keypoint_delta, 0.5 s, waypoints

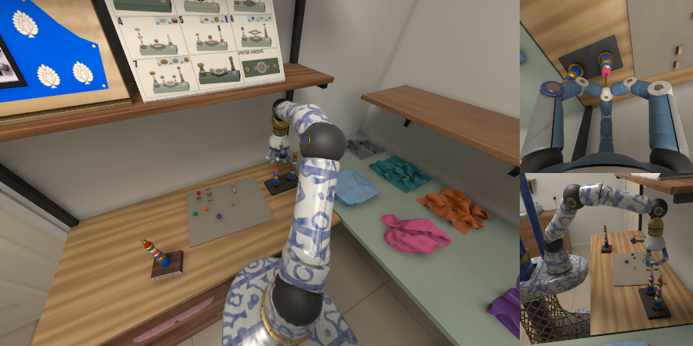R 83 529 633, 0 100 0, -90 0 43, 15, tips 0 -16 132, 14 7 132, -14 8 132. Base. Camera 1501, 0 69 72, 100 0 0

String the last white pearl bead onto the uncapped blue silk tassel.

R500541499487501507513501494t500501499i498498499m501498499 B500500500
